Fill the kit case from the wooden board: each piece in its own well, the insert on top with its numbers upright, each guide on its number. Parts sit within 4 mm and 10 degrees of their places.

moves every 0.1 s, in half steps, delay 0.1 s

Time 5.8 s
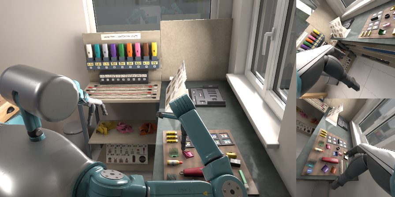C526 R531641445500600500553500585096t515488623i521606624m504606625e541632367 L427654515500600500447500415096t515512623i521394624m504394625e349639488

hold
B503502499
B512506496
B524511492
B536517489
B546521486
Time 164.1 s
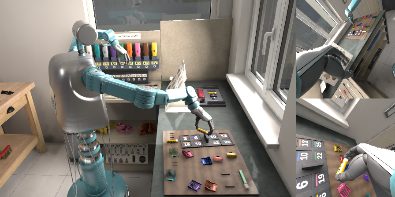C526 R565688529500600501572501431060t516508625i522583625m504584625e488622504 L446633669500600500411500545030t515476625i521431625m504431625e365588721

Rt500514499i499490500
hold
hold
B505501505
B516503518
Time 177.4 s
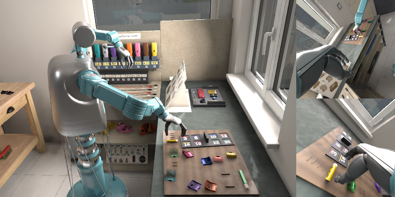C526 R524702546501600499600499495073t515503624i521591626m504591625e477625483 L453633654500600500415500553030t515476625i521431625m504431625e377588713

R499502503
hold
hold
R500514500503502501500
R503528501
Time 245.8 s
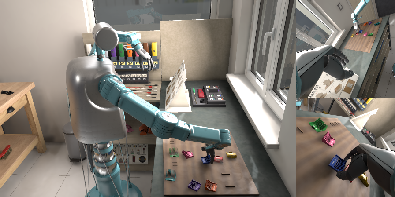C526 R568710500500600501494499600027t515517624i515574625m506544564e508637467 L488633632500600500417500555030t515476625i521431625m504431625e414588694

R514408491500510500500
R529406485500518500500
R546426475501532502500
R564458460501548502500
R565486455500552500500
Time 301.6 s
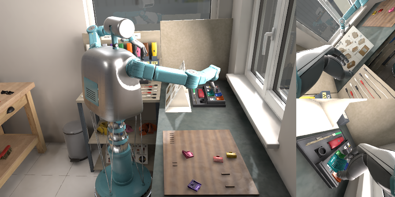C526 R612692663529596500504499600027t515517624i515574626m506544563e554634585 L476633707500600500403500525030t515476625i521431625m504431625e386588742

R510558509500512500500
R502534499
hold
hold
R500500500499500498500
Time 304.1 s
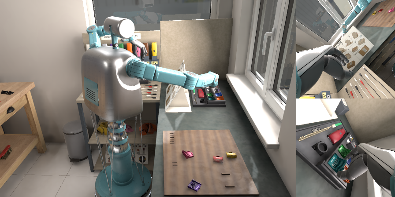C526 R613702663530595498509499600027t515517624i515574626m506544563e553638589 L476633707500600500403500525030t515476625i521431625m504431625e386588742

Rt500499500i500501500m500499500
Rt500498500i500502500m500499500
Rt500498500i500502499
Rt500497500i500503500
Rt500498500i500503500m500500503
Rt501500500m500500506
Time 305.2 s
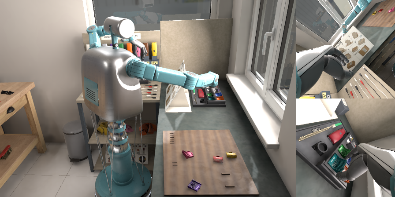C526 R613702663530595498509499600032t515514624i515580626m506543571e553638589 L476633707500600500403500525030t515476625i521431625m504431625e386588742

hold
R500484500
R502464499501502502500t500498500i500502500
R510442492499512504500t500497500i500504500
R519434482500526506500t500497500
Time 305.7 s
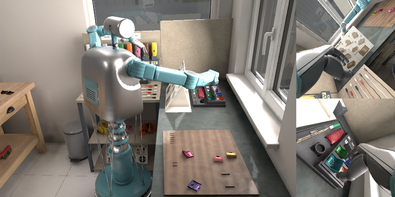C526 R613697663529596498510499599033t515513624i515580626m506544574e553637588 L476633707500600500403500525030t515476625i521431625m504431625e386588742

R532452470500544513500
R538478459502558516500
R535496460501552515500
R523502470501538510500
R510500486502520506500
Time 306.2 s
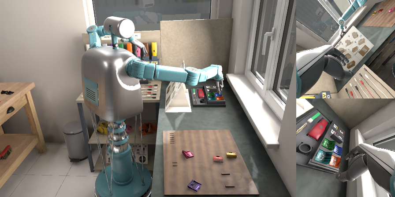C526 R621689654514598489551502586037t515511624i515583626m506544574e555630586 L476633707500600500403500525030t515476625i521431625m504431625e386588742

R503500497501508502500
hold
hold
hold
B496501495
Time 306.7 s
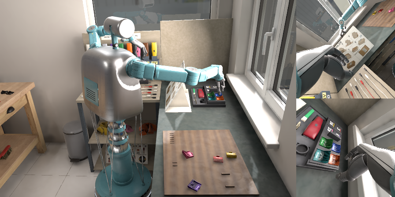C526 R622689653513599489554502584037t515511624i515583626m506544574e555630586 L476633707500600500403500525030t515476625i521431625m504431625e386588742

B485505481
B472510463
B462515449
B458517443
B460515447
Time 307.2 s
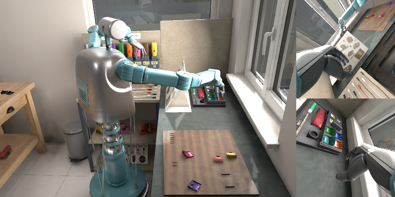C526 R612689626512599488563502577037t515511624i515583626m506544574e541630570 L474632697500600500407500537030t515476625i521431625m504431625e388588742

B470511460
B484506478
B491502488
R505504502 B485502480
B471504463
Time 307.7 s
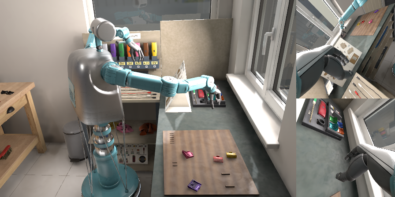C526 R598690599510599486572502569037t515511624i515583626m506544574e517630549 L471633687500600500412500548030t515476625i521431625m504431625e391588741

B458506449
B453506444
B458506448
B469504460
B484502479
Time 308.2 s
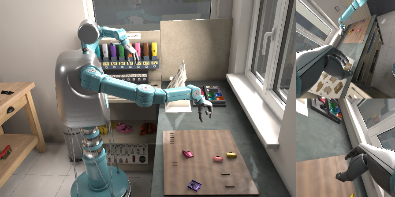C526 R573689559508599485583502555037t515511624i515583626m506544574e488630526 L462632667500600500422500563030t515476625i521431625m504431625e394588736

hold
hold
hold
hold
hold
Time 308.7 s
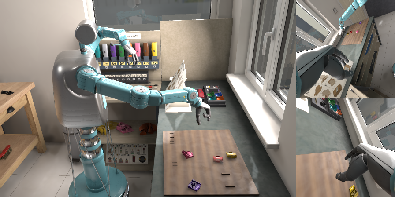C526 R570689555507599485584502554037t515511624i515583626m506544574e481630522 L462633666500600500423500564030t515476625i521431625m504431625e395588735

hold
hold
hold
R506500476503520501500
R511500449503544503500
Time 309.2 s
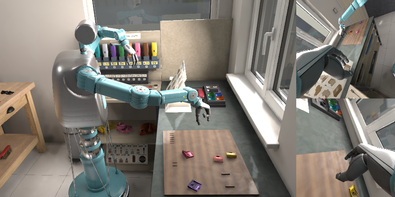C526 R570689553506599485587502549037t515511624i515583626m506544574e481630522 L462632666500600500423500564030t515476625i521431625m504431625e395588735

R508500421506568504500
R495500402508586504500
R477502394510594503500
R460502393509596501500
R440504403509594501500e472490444
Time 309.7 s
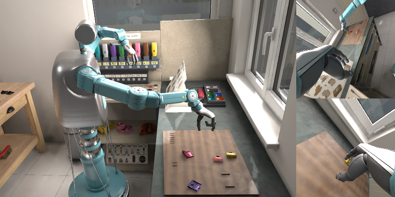C526 R568689532495599491599504486037t515511624i515583626m506544574e479629517 L462633666500600500423500564030t515476625i521431625m504431625e395588735

R425504416510594499500
R407506438509596497500
R398514460508594497500
R405538477505582496500
R421564488504566499500
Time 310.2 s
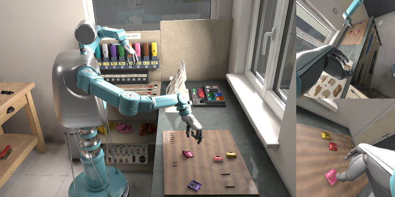C526 R544693514497600505550506414037t515511624i515583626m506544574e468629501 L462632666500600500423500564030t515476625i521431625m504431625e395588735

R451572494502542499500
R478560499502518499500e503518509
R494536502
hold
R498502501501500502500
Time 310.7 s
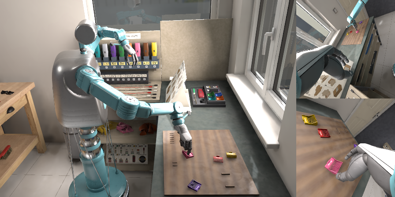C526 R537705513498600506533507406037t515511624i515583626m506544574e468633501 L462632666500600500423500564030t515476625i521431625m504431625e395588735

hold
hold
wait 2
R503500501
hold
hold
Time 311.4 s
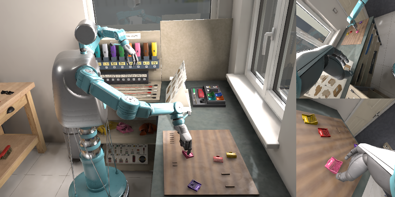C526 R537705513498600507533507406037t515511624i515583626m506544574e468633502 L462633666500600500423500564030t515476625i521431625m504431625e395588735

hold
R501514502
R501528502500502500500
R501534502
R500530500
R499518498
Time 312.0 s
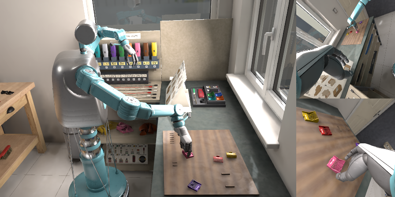C526 R538711514498600507532507406037t515511624i515583626m506544574e469636504 L462633666500600500423500564030t515476625i521431625m504431625e395588735

hold
hold
Rt500504500i500498500
Rt500506500i500496500
hold
Rt500504500i500495500
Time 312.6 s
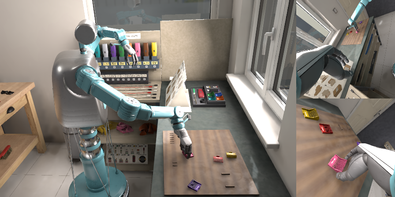C526 R538712514498600507532507406032t515515624i515580626m506544574e469637504 L462633666500600500423500564030t515476625i521431625m504431625e395588735

Rt500503500i500494500
Rt500503500i500494500
Rt500501500i500497500
Rt501506499i501494499m500500498
Rt501508499i501493499m500500497
Rm500500497
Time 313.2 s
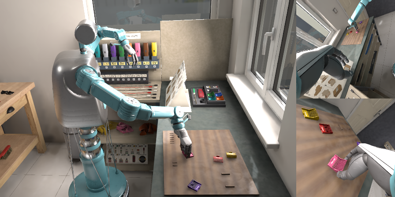C526 R538712514498600507532507406027t515517624i515576626m506544572e469637504 L462633666500600500423500564030t515476625i521431625m504431625e395588735

Rt501510499i501491499m500500497
Rm500500497
Rt500509499m500500497
hold
Rm500500497
hold
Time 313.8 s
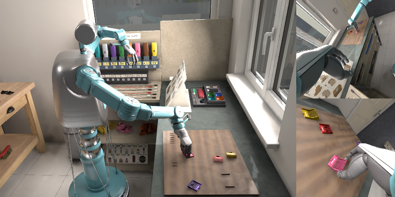C526 R538712514498600507532507406027t515518624i515576626m506544568e469637504 L462633666500600500423500564030t515476625i521431625m504431625e395588735

hold
R500480500m500500497
R503456501500498500500
R509426501500490500500
R515410499500480500500m500501499
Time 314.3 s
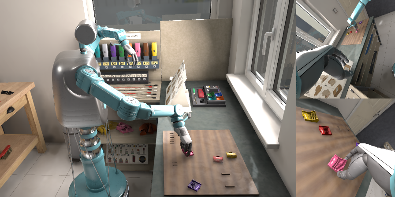C526 R538706514498600507533507406027t515518624i515576626m506544563e468633502 L462633666500600500423500564030t515476625i521431625m504431625e395588735

R528408501500460500500
R543420502500440500500
R554446502500426500500e493472486
R554472502500418500500e494480489
R545490501500414500500e492488488
